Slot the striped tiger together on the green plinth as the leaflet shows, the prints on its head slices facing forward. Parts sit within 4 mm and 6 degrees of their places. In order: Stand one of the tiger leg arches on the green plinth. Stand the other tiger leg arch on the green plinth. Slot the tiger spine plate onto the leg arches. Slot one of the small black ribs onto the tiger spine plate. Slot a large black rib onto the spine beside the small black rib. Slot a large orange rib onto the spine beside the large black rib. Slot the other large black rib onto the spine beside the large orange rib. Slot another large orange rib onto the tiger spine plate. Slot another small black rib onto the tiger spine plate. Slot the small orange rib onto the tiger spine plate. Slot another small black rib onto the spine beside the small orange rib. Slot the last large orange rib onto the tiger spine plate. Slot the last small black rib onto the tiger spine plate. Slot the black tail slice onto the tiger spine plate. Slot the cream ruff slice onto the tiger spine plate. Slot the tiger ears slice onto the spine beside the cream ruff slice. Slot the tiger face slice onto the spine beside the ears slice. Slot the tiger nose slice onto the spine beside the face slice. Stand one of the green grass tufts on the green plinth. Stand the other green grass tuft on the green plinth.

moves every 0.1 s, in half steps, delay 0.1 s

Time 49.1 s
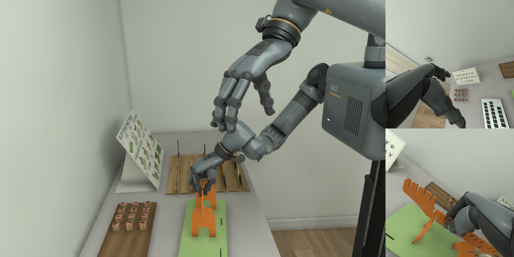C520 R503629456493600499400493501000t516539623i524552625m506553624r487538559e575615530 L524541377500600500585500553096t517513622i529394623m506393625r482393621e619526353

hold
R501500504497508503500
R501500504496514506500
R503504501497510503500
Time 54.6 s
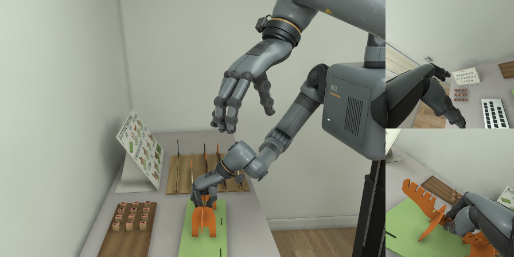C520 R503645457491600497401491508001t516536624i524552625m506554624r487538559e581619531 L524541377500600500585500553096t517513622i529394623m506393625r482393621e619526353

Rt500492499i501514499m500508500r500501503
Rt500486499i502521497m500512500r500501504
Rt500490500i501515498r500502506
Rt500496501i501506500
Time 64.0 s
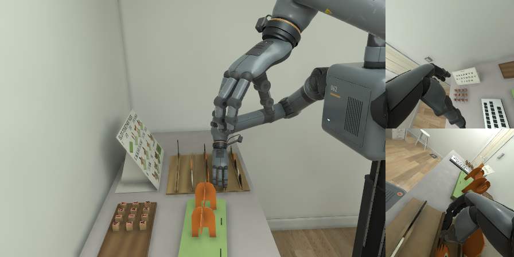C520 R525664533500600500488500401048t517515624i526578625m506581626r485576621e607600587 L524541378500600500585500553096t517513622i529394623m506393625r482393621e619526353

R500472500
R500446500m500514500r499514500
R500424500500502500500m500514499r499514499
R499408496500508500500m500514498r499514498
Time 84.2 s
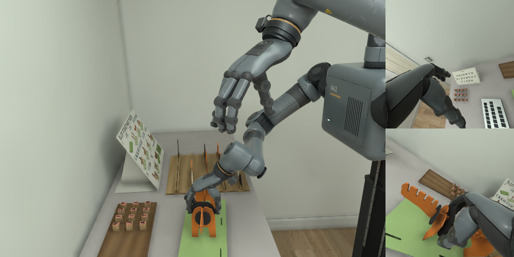C520 R503645455500600499402500519070t517503623i528593624m506588624r484585621e563602536 L524541377500600500585500553096t517513622i529394623m506393625r482393621e619527353

Rt500502500i500499500
Rt500501500i500499500
Rt500499500i500501500m500501500r500501500
Rt500498500i500502500m500502500r500502500
Rt500497500i500503500m500503500r500503500
Rt500497500i500503500m500504500r500504500
Rt500492500i501506500m500508500r499511500
Ri500504500m500507500r499511500
Rt500496500i500501500
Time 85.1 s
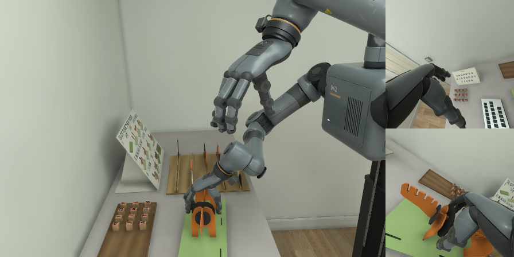C520 R503645455500600499402500519084t516496623i528599624m506596624r483594621e563602536 L524541377500600500585500553096t517513622i529394623m506393625r482393621e619527353

hold
Ri500499500
hold
R500492500
R500476500
R500456500
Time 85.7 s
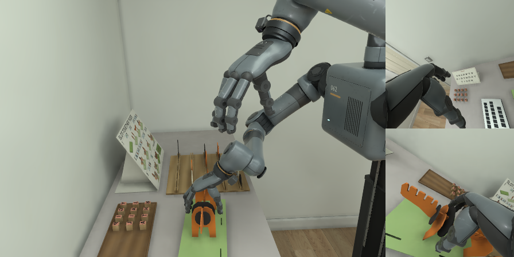C520 R503645455500600499402500519088t516494623i528599624m506598624r483599621e562602536 L524541377500600500585500553096t517513622i529394623m506393625r482393621e619527353

R500436500
R501434508500498500500e487478511
R502450525499494498500
R504470543500486500500
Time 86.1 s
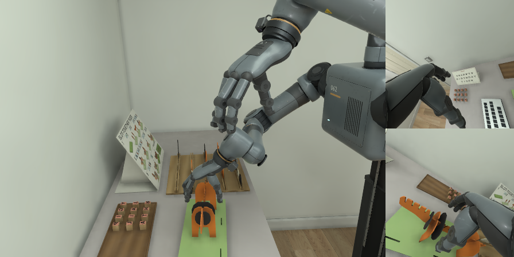C520 R503633455500600498402500519088t516494623i528599624m506598624r483599621e560599537 L524541377500600500585500553096t517513622i529394623m506393625r482393621e619526353

R504486558500474500500
R504496564500466500500
R504500564500464500500
R503502562500464500500
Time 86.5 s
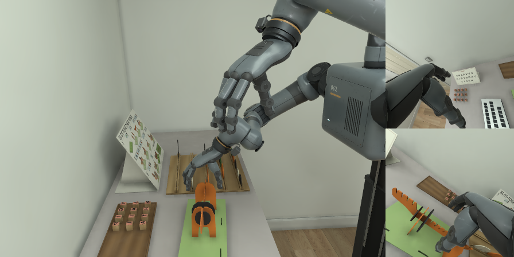C520 R504629467500600498400500501088t516494623i528599624m506598624r483599621e563597551 L524541377500600500585500553096t517513622i529394623m506393625r482393621e619526353

R505504559500464500500e531474580
R505504559500464500500
R503502560500464500500
R503504562500464500500
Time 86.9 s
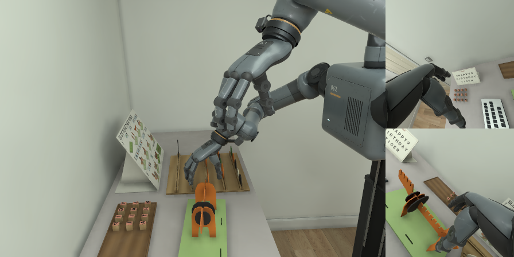C520 R505630480500600498403500474088t516494623i528599624m506598624r483599621e570592569 L524541377500600500585500553096t517513622i529394623m506393625r482393621e619526353

R503504562500464500500
R503504560500464500500
R503502560500464500500
R503504560500464500500
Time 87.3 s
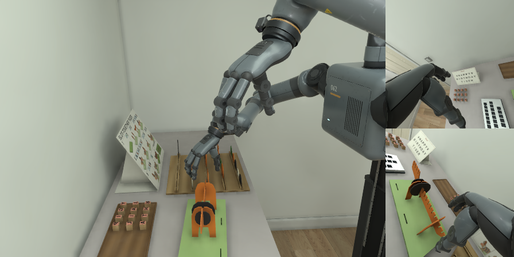C520 R505631493500600499414499449088t516494623i528599624m506598624r483599621e578584582 L524541378500600500585500553096t517513622i529394623m506393625r482393621e619526353

R503504560500464500500
R503504562500464500500
R503504562502464499500
R503504560502464499500
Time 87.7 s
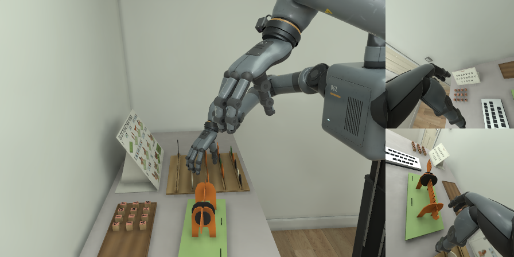C520 R506632506500600499432499427088t516494623i528599624m506598624r483599621e584573590 L524541378500600500585500553096t517513622i529394623m506393625r482393621e619526353

R503504560500462500500
R503506560500462500500
R503510560500464500500
R504514558500464500500
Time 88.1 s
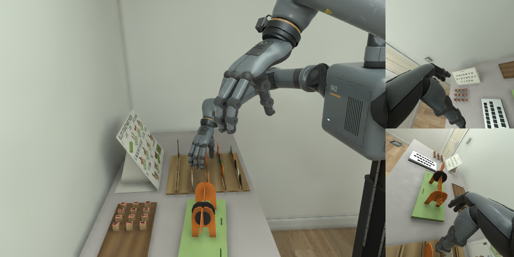C520 R507633520500600499454499411088t516494623i528599624m506598624r483599621e587567593 L524541377500600500585500553096t517513622i529394623m506393625r482393621e619526353

R503520556500462500500
R502532550502464499500
R502548544503468501500
R501550529501476502500
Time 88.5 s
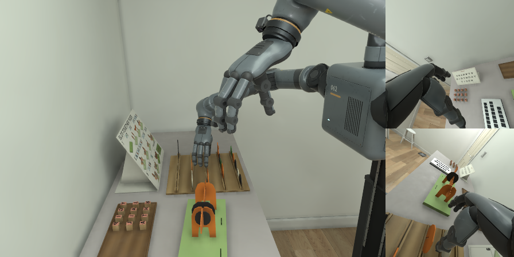C520 R507637532500600499480499402088t516494623i528599624m506598624r483599621e587569593 L524541378500600500585500553096t517513622i529394623m506393625r482393621e619526353

R501542515500488500500
R501526504502496499500
R502512499
hold
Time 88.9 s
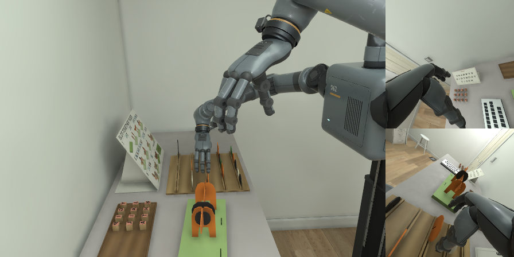C520 R507646536500600499491499400088t516494623i528599624m506598624r483599621e586574591 L524541378500600500585500553096t517513622i529394623m506393625r482393621e619526353

hold
hold
hold
R498518501t500504501i500498500m500499500r500497500
R498538501t500510501i500495501m500497500e494512494
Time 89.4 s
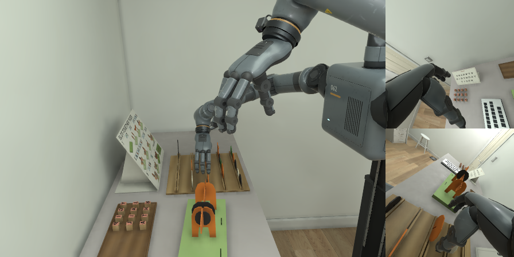C520 R507647536500600499491499400088t516494623i528599624m506598624r483599621e586574591 L524541378500600500585500553096t517513622i529394623m506393625r482393621e619526353

R501552502t500504501i500498501m500499501 Le503496501
R501552502t500508501i500495501m500497500r500499500
R500544500t500497500i500500499m500499500
R500530500t500497499i500500499
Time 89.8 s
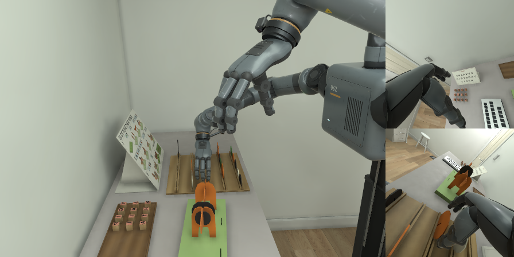C520 R507656536500600499491499400078t517501624i528595625m506596625r483596621e584578589 L524541378500600500585500553096t517513622i529394623m506393625r482393621e619526354

R502514499
hold
R500500500
hold
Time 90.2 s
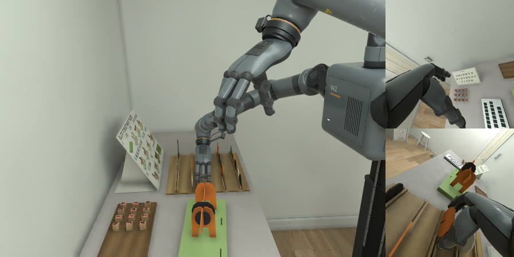C520 R507661536500600499491499400080t516498623i528595624m506595625r483596621e584580588 L524541378500600500585500553096t517513622i529394623m506393625r482393621e619526354

hold
hold
Rt500504500i500496500m500497500r500496500
Rt500506500i499494500m500495500r501494500
Rt500506500i499494500m500495500
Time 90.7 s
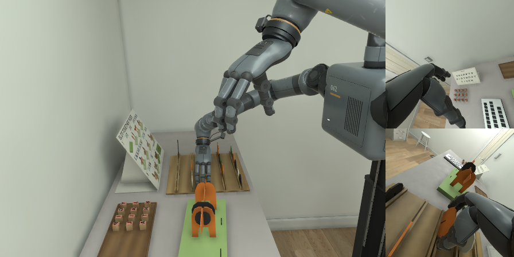C520 R507661536500600499491499400078t516499623i528594624m506595625r483595621e584580588 L524541378500600500585500553096t517513622i529394623m506393625r482393621e619526354

Rt500501500i500499500m500495500r500495500
Rt501504501i500497501m500501500r501495500
Rm500501500
Ri500496500m500501500r500497500
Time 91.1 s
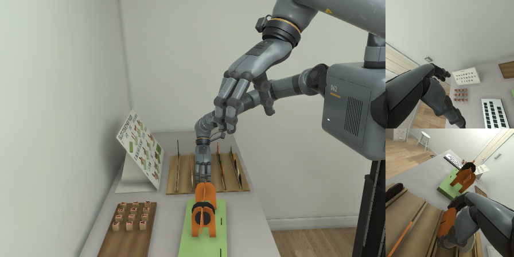C520 R507661536500600499491499400072t516502623i528591625m506589625r484588621e584580588 L524541378500600500585500553096t517513622i529394623m506393625r482393621e619526354

Rt500504500
hold
hold
hold
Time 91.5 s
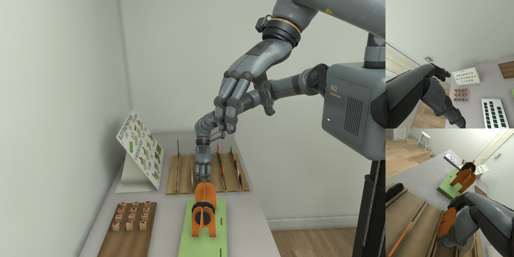C520 R507661536500600499491499400072t516502624i528591624m506590625r484585621e584580588 L524541378500600500585500553096t517513622i529394623m506393625r482393621e619526354

R500486500
R500468500
R500440500500504500500
R501418497500510500500
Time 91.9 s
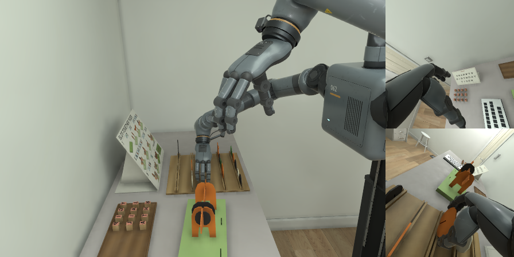C520 R507657536500600499491499400071t516503624i528591624m506590625r484585621e584579589 L524541378500600500585500553096t517513622i529394623m506393625r482393621e619526354

R500408494500520500500
R499414490500530500500
R493418485500536500500
R491424480500538500500
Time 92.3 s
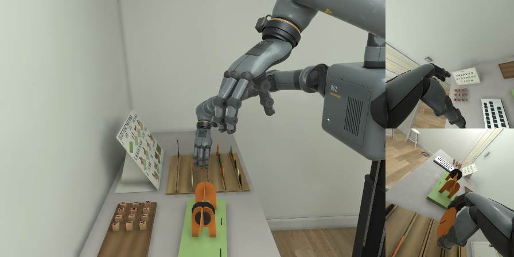C520 R507639535499600500477500403071t516503624i528591624m506590625r484585621e588568594 L524541378500600500585500553096t517513622i529394623m506393625r482393621e619526354

R487430473500538500500
R484436463500538500500e499462503
R477446451500538500500e488480496
R474458441501538502500
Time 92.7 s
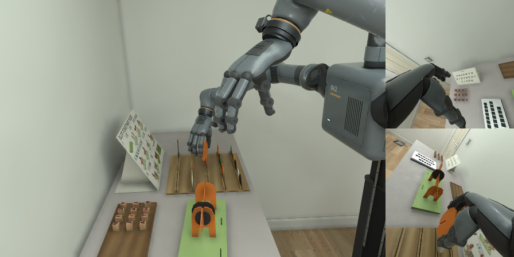C520 R504624529499600501450500413071t516503624i528591624m506590625r484585621e590559595 L524541378500600500585500553096t517513622i529394623m506393625r482393621e619526354

R472478433500538500500
R471490430500538500500
R472496427501538502500
R476500426501538502500
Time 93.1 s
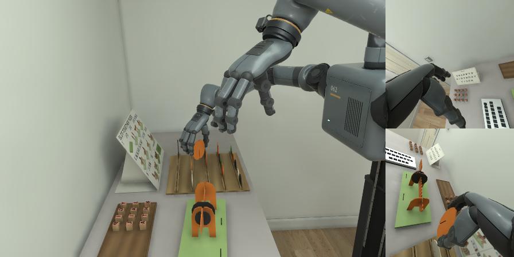C520 R498618515500600502428501431071t516503624i528591624m506590625r484585621e583563591 L524541378500600500585500553096t517513622i529394623m506393625r482393621e619526354

R483502423501538502500
R489500422499538503500
R495500422499538503500
R502500423501538502500
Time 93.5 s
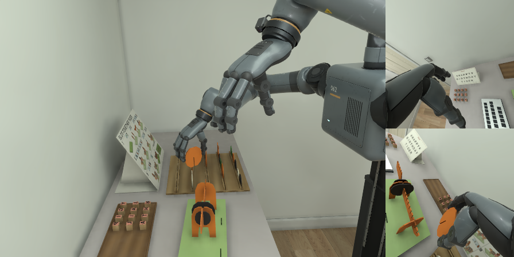C520 R494617499499600502411500454071t516503624i528591624m506590625r484585621e572573581 L524541378500600500585500553096t517513622i529394623m506393625r482393621e619526354

R509500424501538502500
R515500424501536502500
R519502424500536500500e458520423
R522504425500538500500e461514418
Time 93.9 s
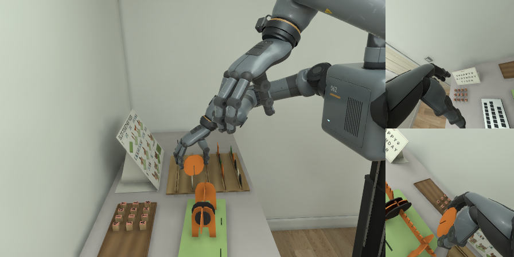C520 R496617482499600503402499481071t516503624i528591624m506590625r484585621e562581567 L524541378500600500585500553096t517513622i529394623m506393625r482393621e619526354

R524508425503538501500
R524516427503536501500
R521532436500528500500
R515544451500520500500
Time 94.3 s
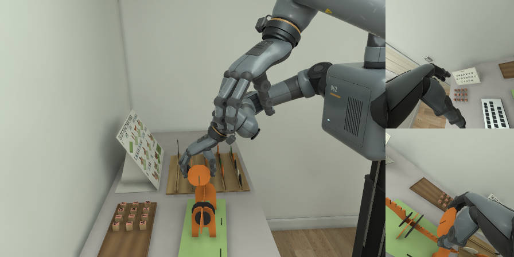C520 R501619466499600504400499509071t516503624i528591624m506590625r484585621e555585548 L524541377500600500585500553096t517513622i529394623m506393625r482393621e619526354

R510542472500510500500
R504530492
R501516502
hold
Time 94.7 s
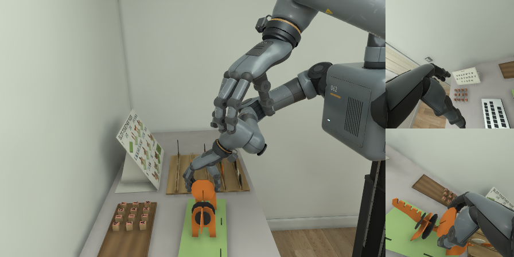C520 R503628458500600505402499519071t516503624i528591624m506590625r484585621e555589539 L524541377500600500585500553096t517513622i529394623m506393625r482393621e619526354

hold
hold
hold
hold
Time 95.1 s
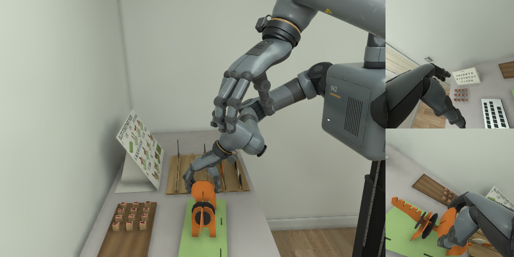C520 R503628459500600504402499519071t516503624i528591624m506590625r484585621e555589540 L524541377500600500585500553096t517513622i529394623m506393625r482393621e619526354

hold
R500506500500502500500
R500514500499504498500
R500518500
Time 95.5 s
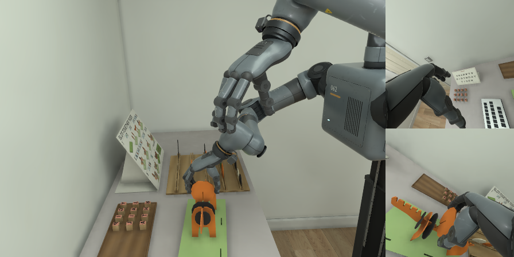C520 R503629459500600504402499519071t516503624i528591624m506590625r484585621e555589540 L524541378500600500585500553096t517513622i529394623m506393625r482393621e619526354

R502520499
R502520499
R500518500
R500518500
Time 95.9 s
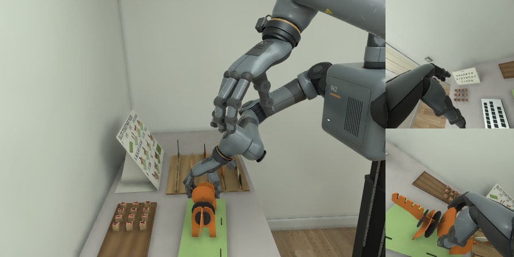C520 R503633459501600504402500520071t516503624i528591624m506590625r484585621e556591539 L524541377500600500585500553096t517513622i529394623m506393625r482393621e619526354

R500520500e501500502
R500520500
R499518503
R501518502
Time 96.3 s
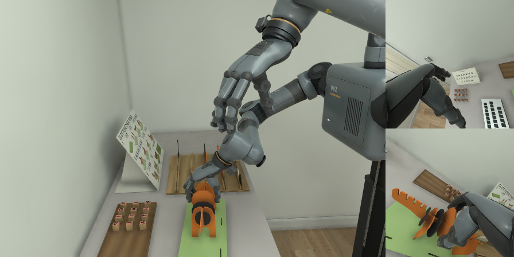C520 R503638459501600504402500520071t516503624i528591624m506590625r484585621e556592539 L524541377500600500585500553096t517513622i529394623m506393625r482393621e619526354

R500518500
R500520500
R500520500
R501520502
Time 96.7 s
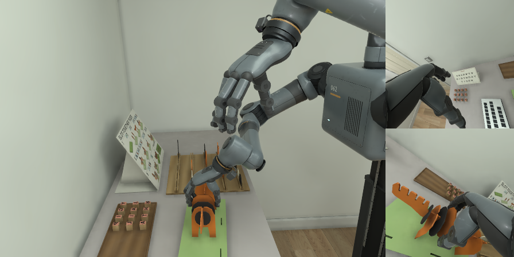C520 R503642459501600504402500520071t516503624i528591624m506590625r484585621e557593539 L524541377500600500585500553096t517513622i529394623m506393625r482393621e619526354

R501518502
R500512500
R500506500
hold
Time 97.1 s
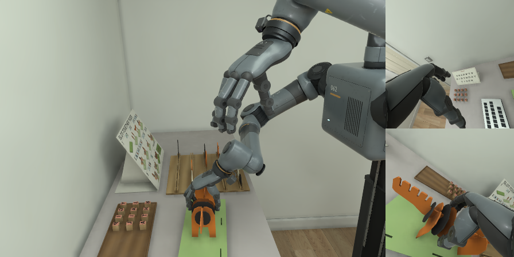C520 R503645459501600504402500520071t516502624i528591624m506590625r484585621e558595539 L524541378500600500585500553096t517513622i529394623m506393625r482393621e619526354

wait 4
Rt501502500i500498500
Rt500499500i500499500
R500500500i500501500m500501500r500501500
Rt500498500i500502500m500502500r500502500
Rt500498500i500503500m500503500r500503500
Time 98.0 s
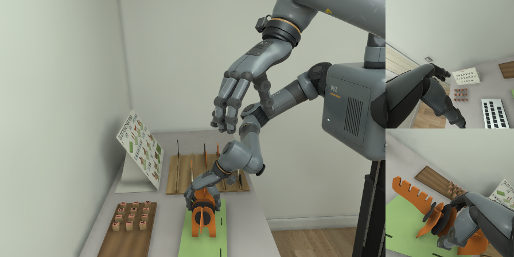C520 R503645459501600504402500520074t516501623i528592624m506591625r484585621e558595539 L524541377500600500585500553096t517513622i529394623m506393625r482393621e619526354

Rt500497500i500503500m500504500r500504500
Rt500493500i501508500m500508500r499512500
Ri501506500
Rr499509500
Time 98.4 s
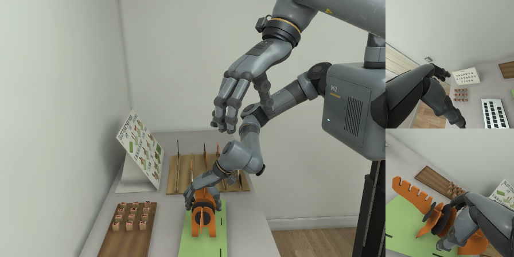C520 R503645459501600504402500520086t516495623i528599624m506598625r483594621e558595539 L524541377500600500585500553096t517513622i529394623m506393625r482393621e619526354

hold
Rt501500500
hold
R500492500
R500480500
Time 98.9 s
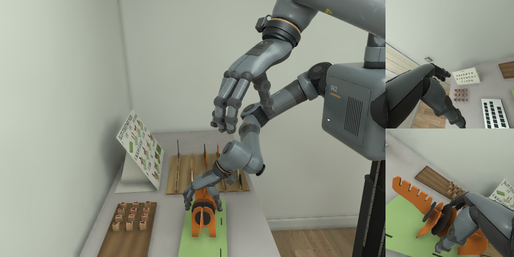C520 R503645459501600504402500520090t517493623i528600624m506600625r483600621e558595539 L524541377500600500585500553096t517513622i529394623m506393625r482393621e619526354

R500462500
R500442500e489478504
R497440509e487474511
R492454526
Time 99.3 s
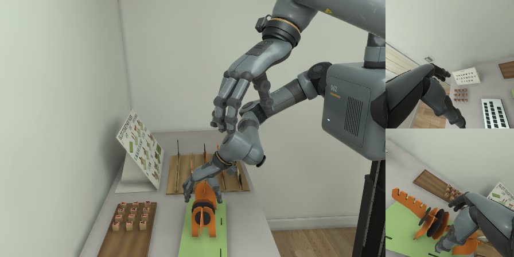C520 R503635459500600504402500520090t517493623i528600624m506600625r483600621e556592539 L524541377500600500585500553096t517513622i529394623m506393625r482393621e619526354

R483470552500506500500
R472484581500516500500
R465494600500524500500
R465498604500528500500e515492554
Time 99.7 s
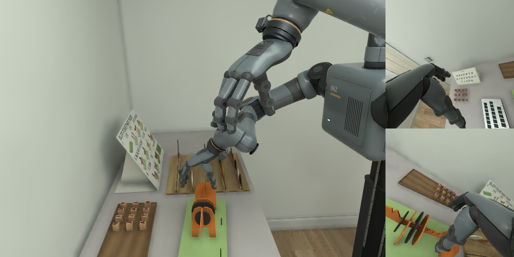C520 R498630472501600504404500528090t517493623i528600624m506600625r483600621e557589547 L524541377500600500585500553096t517513622i529394623m506393625r482393621e619526354

R464500602500530500500e516490549
R464502602501532502500e516492543
R465502604501532502500e517494541
R467502605500532500500e517494539
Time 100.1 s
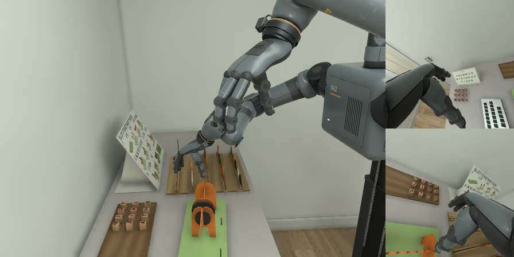C520 R490630495501600503413499549090t517493623i528600624m506600625r483600621e560588558 L524541378500600500585500553096t517513622i529394623m506393625r482393621e619526354

R472502606500532500500e518492536
R479504608501532502500e521492537
R485502608501532502500
R491504608500532500500
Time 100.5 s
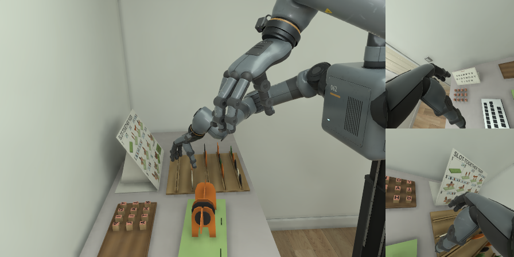C520 R485631518501600503427499569090t517493623i528600624m506600625r483600621e564586566 L524541378500600500585500553096t517513622i529394623m506393625r482393621e619526354

R498502608500532500500
R506502608501532502500e528488539
R512504608501532502500
R518504608500532500500
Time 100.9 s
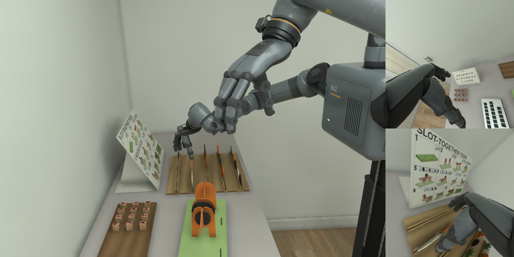C520 R484632542501600502446499584090t517493623i528600624m506600625r483600621e570585574 L524541377500600500585500553096t517513622i529394623m506393625r482393621e619526354

R527504607500530500500
R532502605501530502500
R537502601501532502500e540480539
R541504598500532500500
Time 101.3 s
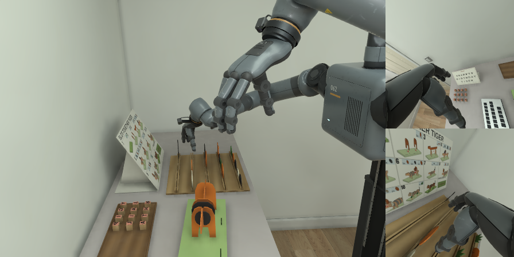C520 R490633565501600501467499594090t517493623i528600624m506600625r483600621e578583583 L524541378500600500585500553096t517513622i529394623m506393625r482393621e619526354

R543504600500532500500
R545508599500532500500
R544512597500530500500
R544518597500530500500
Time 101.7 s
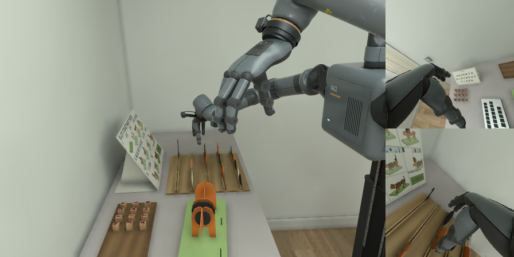C520 R500634587500600500491500600090t517493623i528600624m506600625r483600621e587579590 L524541378500600500585500553096t517513622i529394623m506393625r482393621e619526354

R542530589500528500500
R536542579500520500500e525494513
R525546557500512500500e517498507
R513540527
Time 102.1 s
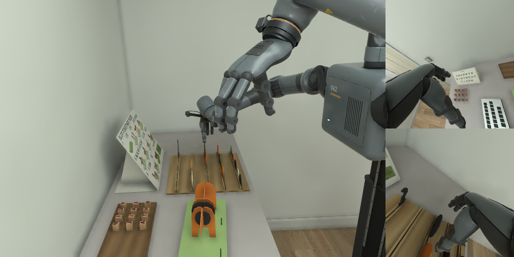C520 R508641605500600500509500600090t517493623i528600624m506600625r483600621e595577594 L524541378500600500585500553096t517513622i529394623m506393625r482393621e619526354

R504528507
R500512500
hold
hold
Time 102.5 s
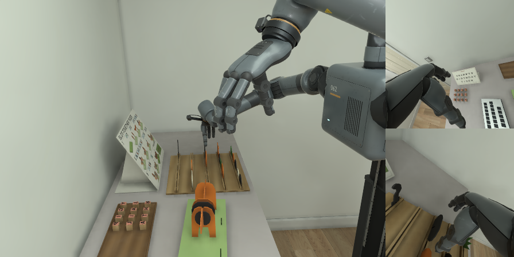C520 R509647607500600500510500600090t517493623i528600624m506600625r483600621e595578594 L524541378500600500585500553096t517513622i529394623m506393625r482393621e619526354

hold
hold
R497514499t500505500i500495500m500495500r500495500
R496528499502500499500t500509501i500494501m500498500
R496536499t500502500i500497500r500499500
